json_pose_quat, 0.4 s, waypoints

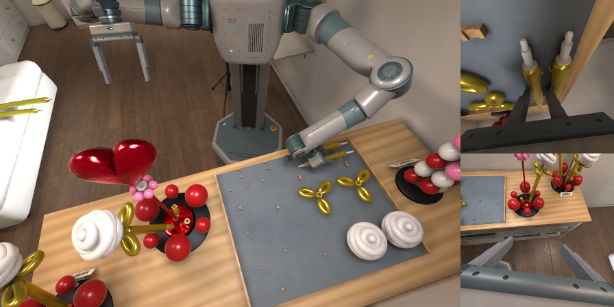R 474 -378 396, 49 9 -87, 18 -98 0, 128. L 491 405 28, -29 65 -70, -91 -41 0, 39. Base. Camera 1026 101 882, -51 -13 -85, -15 99 -6
{"right": {"position": [0.474, -0.378, 0.396], "rotation": [0.025, -0.963, -0.086, -0.255], "gripper": 0.128}, "left": {"position": [0.491, 0.405, 0.028], "rotation": [0.210, -0.774, 0.502, 0.323], "gripper": 0.039}, "base": [0.000, 0.000, 0.000]}

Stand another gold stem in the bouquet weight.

{"left": {"position": [0.491, 0.404, 0.026], "rotation": [0.209, -0.774, 0.502, 0.325], "gripper": 0.018}}
